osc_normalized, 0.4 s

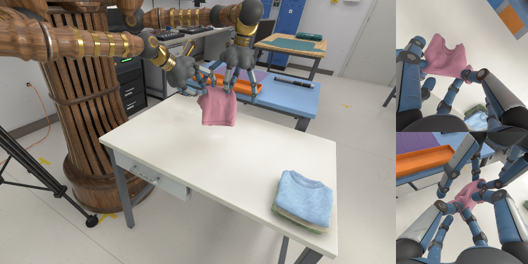R 639 110 907, 36 70 -61, 51 -70 -50, 0, tips 0 -10 178, 45 0 179, 1 10 178, -48 0 179. L 722 172 909, -12 -1 -99, -8 100 0, 1, tips 0 11 179, 116 0 177, -3 -10 177, -115 0 177. Base. Camera 1063 -553 1231, -45 69 -57, 81 58 6

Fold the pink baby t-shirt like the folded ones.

[-0.018, 0.178, 0.000, 0.001, -0.004, -0.245, 1.00, 0.000, 0.000, 0.000, 0.000, 0.000, 0.000, 0.000, 0.000, 0.000, 0.000, 0.000, 0.000, 0.037, 0.098, -0.001, -0.001, 0.005, -0.246, 1.00, 0.000, 0.000, 0.000, 0.000, 0.000, 0.000, 0.000, 0.000, 0.000, 0.000, 0.000, 0.000, 0.000, 0.000, 0.000]
